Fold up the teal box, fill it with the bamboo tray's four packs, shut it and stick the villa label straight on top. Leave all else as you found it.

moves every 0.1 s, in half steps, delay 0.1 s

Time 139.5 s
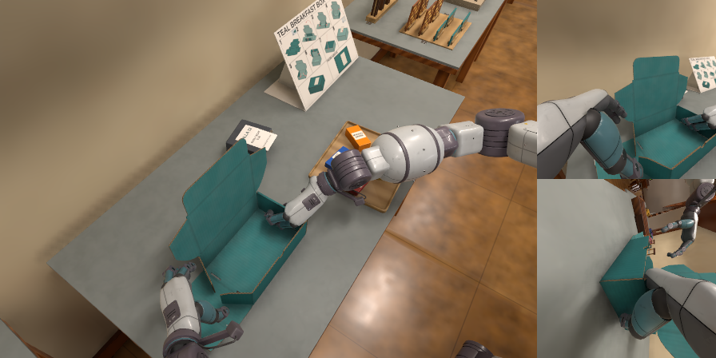C553 R508730398447574541439500421004t524552650i531575654m506576655e658684433 L466699324526584547568519429095t522497654i529379656m506384655e516635179

Rt499521490i498480492 L497482503499524528500t500496500i500509500m500505500
L498480506499524528500t500495500i500510500m500505500
L499482506500524526500i501503500m500504500
L502484510496524524500t500496500i501503500m500505500
L505486513494522524500t500495500i500503500
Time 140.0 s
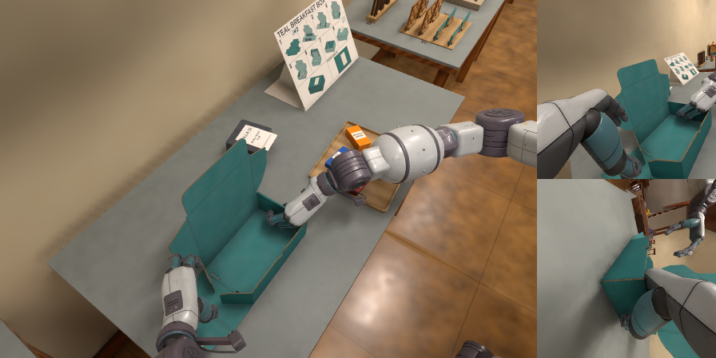C553 R508730398447574541439500421004t523552650i529575654m506576655e657684433 L465694325514590542543533416079t522492653i530392655m506393655e516635180

L507488518490522522500m499505500
L510488522489522521500t500496500i500504500e484506521
L514490528486522522500t500496500i500504500m500505500
L517490531482522521500t500496500i500504500
L522494536479522517500t500496500i500504500m500505500
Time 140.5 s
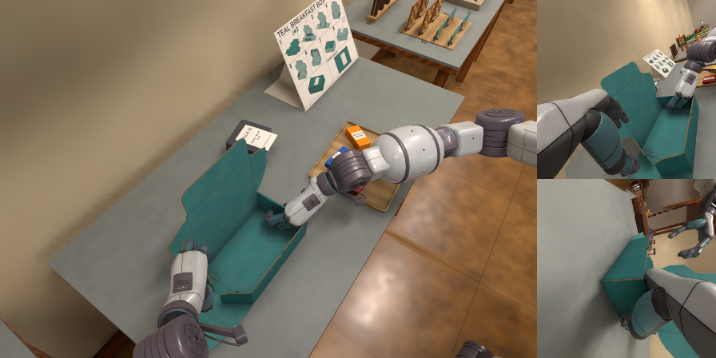C553 R508730398447574541439500421004t523552650i529575654m506576655e657684433 L466691330503594533518532407067t522486653i530397655m506399655e513637185

L522494540478520516500t500496500i500504500
L527496544475518517500t500496500i500505500m500505500
L528498547473518517500t500496500i500505500
L528498547473518517500t500496500i500506500m500505500
L528498547473518517500t500496500i500506500
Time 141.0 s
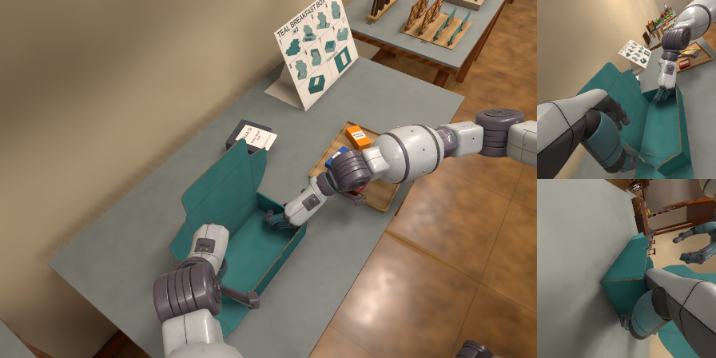C553 R508730398447574541439500421004t523552650i529575654m506576655e657684433 L472690339492599514498514401054t522480653i530404655m506406655e505643198

L528498547473518517500t500496500i500506500m500505500
L529498548471518516500t500496500i500505500
L529500548471518516500t500496500i500506500m500505500e468502589
L531500548473518517500t500496500
L530502550474516515500t500496500i500505500m500505500
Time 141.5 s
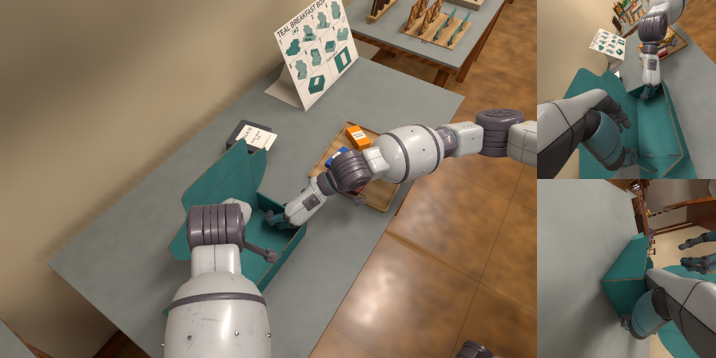C553 R508730398447574541439500421004t523552650i529575654m506576655e657684433 L478690349480598495483491402042t522475653i530412655m506412655e497646219

L530504552472516514500t500496500
L529506554473514512500t500496500i500505500m500505500
L530508557473514512500t499496500
L531510559476512511500t499495500i500505500m500505500
L532514562474512510500t500495500e495492611
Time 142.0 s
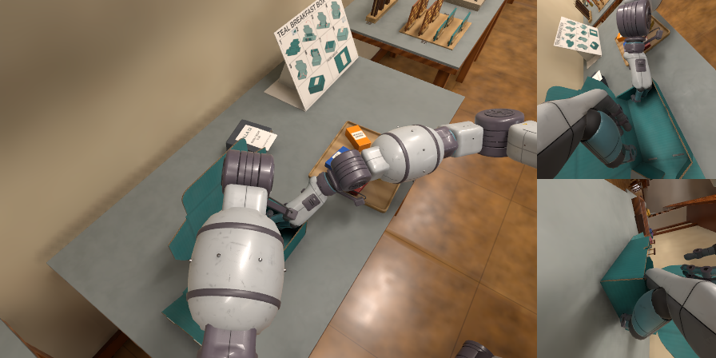C553 R508730398447574541439500421004t523552650i529575654m506576655e657684433 L485691362465590475472464411027t522468653i530420655m506420655e492646243

L530516566474510509500t500495500i500505500m500505500e500490616
L531518570475508507500t500495500e505492618
L532522573475506507500t500495500i500505500m500505500e513498617
L532522573477506507500t500495500e518496619
L530524572477506507500t500495500i500506500m500506500
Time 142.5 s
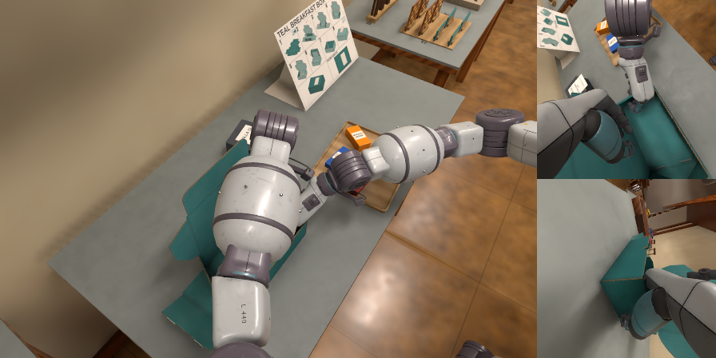C553 R508730398447574541439500421004t523552650i529575654m506576655e657684433 L492694376457581460468445423014t521461653i530426655m506426655e492645273

L528530571478506506500t500495500i500507500m500506500
L519538561481506505500t500495500i500507499m500506500
L504552541t500495500i500504499
L495548517t500495500
L492528503t500497499i500502499m500502499
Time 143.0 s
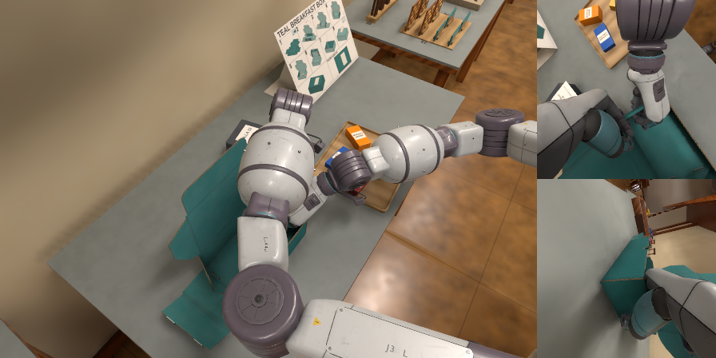C553 R508730398447574541439500421004t523552650i529575654m506576655e657684433 L498703394451570447468430437000t522453653i530435655m506435655e499646297

Lt501488496i500509497m500505498
Lt501484494i500511496m500505497
Rt499521491m500491497 Lt501493497i500506498m500501499
Lt500499500i499502500m500498501
Lt500500499i499501499
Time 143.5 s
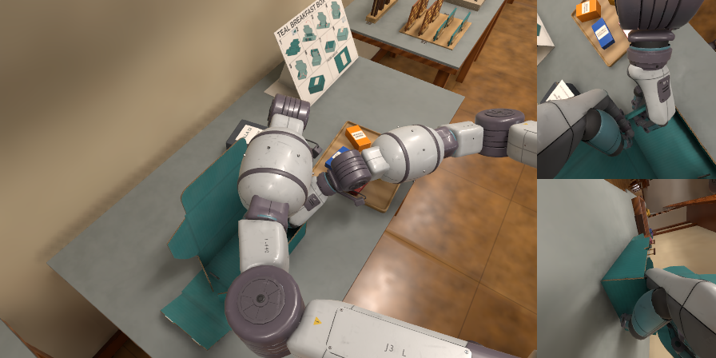C553 R508730398447574541439500421004t523552650i529575654m505576655e657684433 L497706394451570448468430436000t521449652i531436655m506439653e500648298

L501508503
L506522511500504500500
L506526516t501498500
hold
hold
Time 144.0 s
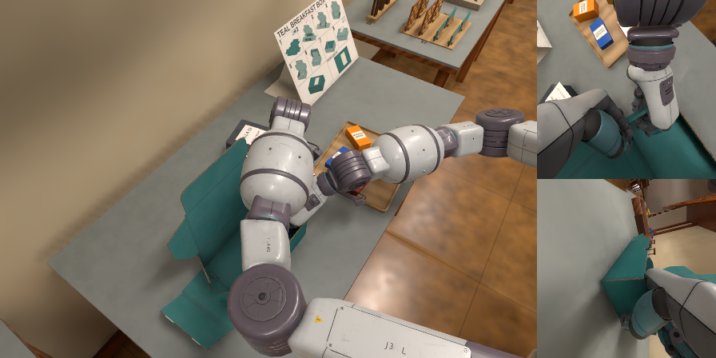C553 R508730398447574541439500421004t523552650i529575654m505576655e658684433 L498710396450570449466430437000t521451652i530436654m506437654e501650299

hold
hold
Lt501497500i500503500
L500504500
L500510500i500503499
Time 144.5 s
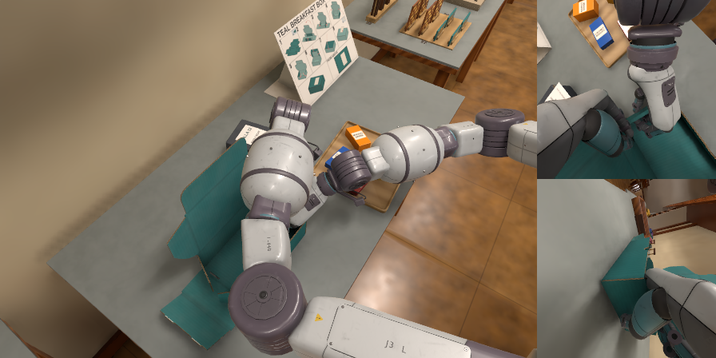C553 R508730398447574541439500421004t523552650i529575654m505576655e658684433 L498710396450570449466430437000t521451653i530435655m506437654e501650299

L500514500
L500516500t501498499i500502499
Rt498521490 L500516500
L500518500t501497499
L499522497
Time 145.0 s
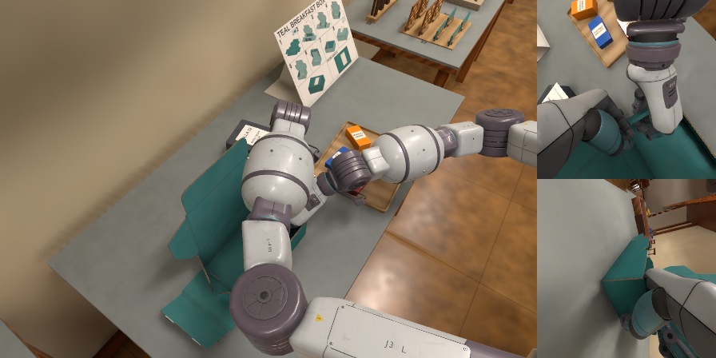C553 R508730398447574541439500421004t523552650i529575654m505576655e657684433 L498712396450570449466430437000t521451653i530436655m506440652e501651300

L497524497
L495526496t500496499
L495528496496500500500i500499500
L493528495
L493530495t500495498
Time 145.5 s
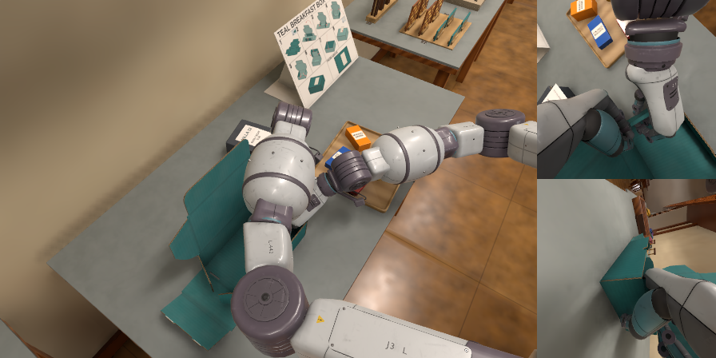C553 R508731398447574541439500421004t523552650i529575654m505576655e657684433 L498714397450571450466431436000t521453654i530440653m506445650e502652300

L493530495t500495498i500496501
hold
Lt500495498i501495502
Li501494502
hold
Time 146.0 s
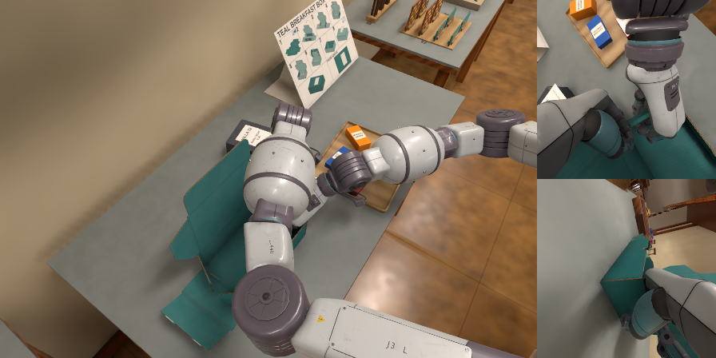C553 R508731398447574541439500421004t522552650i529575654m505576656e657684433 L498714397450570450466431436000t521455653i530442652m507447649e502652300

Lm499489505
hold
L494532493t500495498i501493502
L494536493
L494540493i501492503
L494540493t500495499m498488506
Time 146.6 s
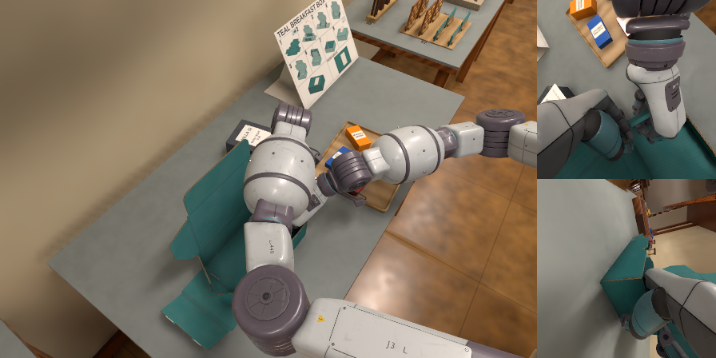C553 R508731398447574541439500421004t522552650i529575654m505576656e657684433 L498715397450571450466431436000t521456653i530444651m507448648e502653300

L494540493
L492542492t499495499i502490504
L492542492i502489504m498486507
L492542492i502488504
L493544491
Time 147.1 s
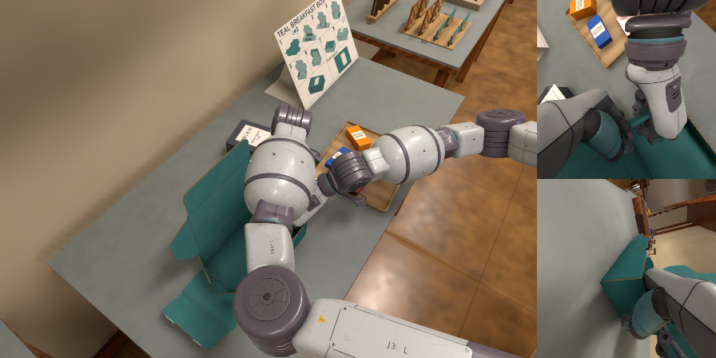C553 R509731398447574541439500421004t522552650i529575654m505577656e657684433 L498715397450571450466431436000t520458653i530446650m507450647e502653300

Lt499494498i502487504
Lt499495498m498484507
Li502486505
Lm497484508
hold
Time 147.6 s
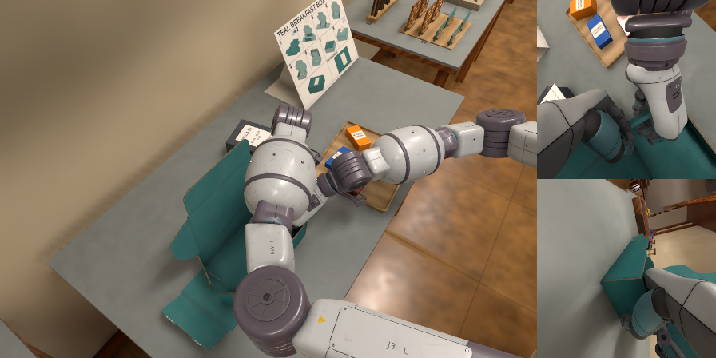C553 R509731398447574541439500421004t522552650i529575654m505577656e657684433 L498715397450571451466431436000t520459653i530447649m507451646e502653300

Li503485506
Lt499495499m497483508
R497500501 Li503484506
R497502501501500498500
R497504501504500495500
R496508500508500491500 Lt498496499
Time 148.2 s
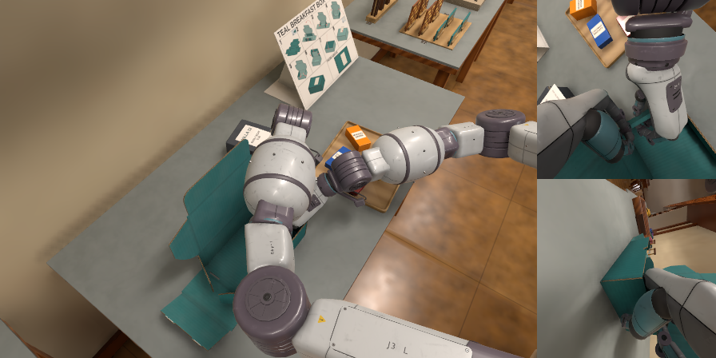C553 R509731398447574541439500421004t522552650i529575654m505577656e657684433 L498715397450571451466431436000t520459653i530447649m507451646e502653300

R496508498514500489500
R496510500514500489500
R497510501510500491500
hold
Ri501479492m501493497
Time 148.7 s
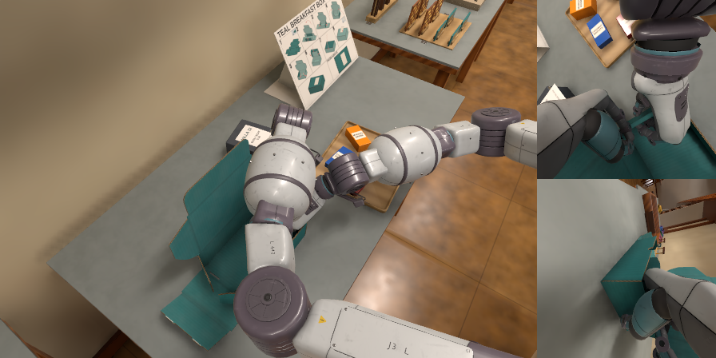C553 R508731397451573548439511421004t522551650i528575654m505575656e653683433 L498715397450571451467431436000t520459653i530446649m507450646e502653300

hold
hold
L494522489
L495500487
L497482488m497484508
R498510504499500497500 L496466489t499498499i502492503m497488506
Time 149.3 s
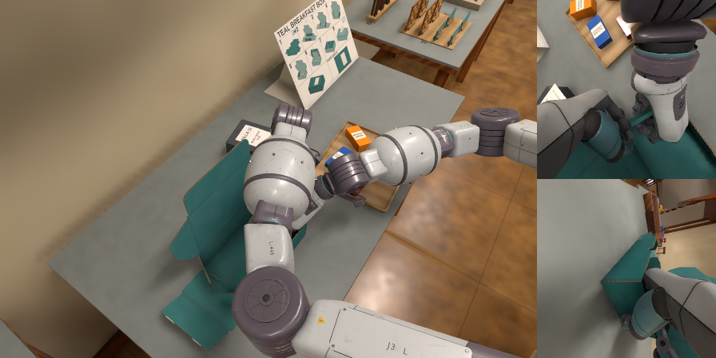C553 R508731397451573548439511421004t522551650i529575654m506575655e653683433 L498714396450571450466431436000t520457652i531441651m506445648e501653299

R500510504495502502500 L495456482503500497500t500499500i500496501m498492503
R502508505488502508500 L490452472511500496500t501503501i499495501m500494501
R503508503488500508500 L486464457516500494500t501505501i499492501m501492500
R501506503491500507500 L482476451518500493500t501504501i499494500m501494500e475494417
R500506500495500502500 L480486450519500491500t501504500i499495500m501494500
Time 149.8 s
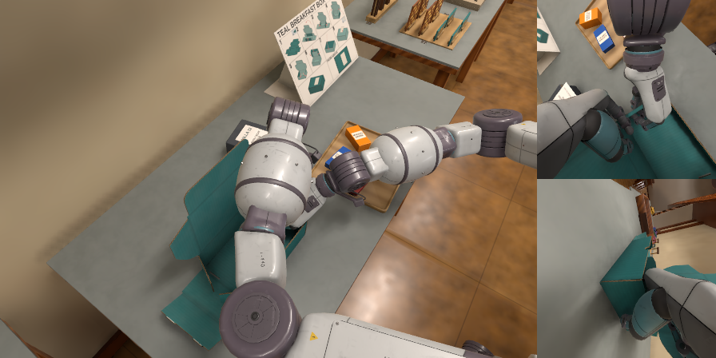C553 R508731398448574543439503421004t522551650i529574654m506575655e656684433 L497704391451574454465435433009t519458653i532428655m504429655e497650290

L480488452519500491500t501502500m501497500
L481488453519502491500t501504500i499496500m501496500
R502504501 L481486453521502492500t501502500i499498500
L480486450521500492500t500504500i500496500m500496500
L480488450521500492500t500502500i500498500m500498500
